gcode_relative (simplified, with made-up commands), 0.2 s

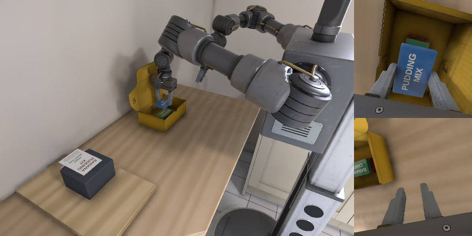R 516 -219 1050, 26 25 -93, 0 -97 -26, 26. L 594 4 1003, 0 1 -100, 100 1 0, 53. Base. Camera 100 785 1517, 40 -73 -55, -87 -49 3

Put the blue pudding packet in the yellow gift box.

T1 G91 G1 X0.0 Y-0.3 Z-0.1
T2 G91 G1 X-0.2 Y-1.6 Z-31.0 A-0.3 B0.1 C-0.2 S51.3
